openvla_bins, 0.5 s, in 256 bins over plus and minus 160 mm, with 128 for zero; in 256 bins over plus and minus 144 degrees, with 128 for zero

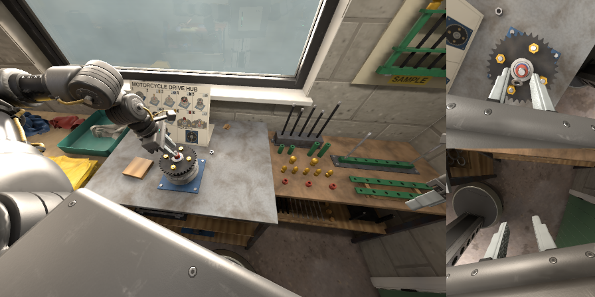R 478 130 355, 0 66 75, 98 -14 12, 39. L -195 4 565, 29 51 81, 14 81 -57, 33. Base. Head 22 49. Camera 604, 0 -66 -75

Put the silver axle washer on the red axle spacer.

128 128 128 128 128 128 90 124 128 129 140 152 153 78 128 128 128 128 128
